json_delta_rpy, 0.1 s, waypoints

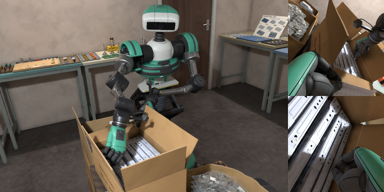R 649 -558 896, -32 -41 -85, 94 -22 -25, 0, tips 20 59 115, 19 66 126, 6 43 73, -10 40 65, -21 38 58. L 446 -361 923, 15 -97 -21, -98 -18 11, 0, tips 15 -43 124, 17 -52 126, 7 -45 63, -10 -43 56, -22 -42 51. Base. Camera 1391 -742 1483, -83 38 -40, 44 90 -5

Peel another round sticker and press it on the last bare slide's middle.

{"right": {"position": {"x": 9.0, "y": -4.4, "z": -8.0}, "rotation": {"roll": -1.7, "pitch": -5.9, "yaw": 0.1}, "thumb": {"thumb_x": 0.1, "thumb_y": 2.5, "thumb_z": -1.6}, "index": {"index_x": 0.0, "index_y": -3.8, "index_z": -0.7}, "middle": {"middle_x": -0.1, "middle_y": 0.0, "middle_z": -0.7}, "ring": {"ring_x": -0.1, "ring_y": 0.0, "ring_z": 0.1}, "little": {"little_x": -0.3, "little_y": 0.0, "little_z": 0.1}}, "left": {"position": {"x": 0.0, "y": -0.6, "z": -0.2}, "rotation": {"roll": 0.0, "pitch": 0.0, "yaw": 0.8}, "grip": 0.01, "thumb": {"thumb_x": 3.1, "thumb_y": -24.3, "thumb_z": -12.0}, "index": {"index_x": 4.9, "index_y": 25.8, "index_z": -13.3}, "ring": {"ring_x": -0.3, "ring_y": 0.5, "ring_z": 0.5}, "little": {"little_x": 0.8, "little_y": 0.7, "little_z": 1.7}}, "base": {"forward": 0.1, "left": -0.1, "turn_left": 0.0}}
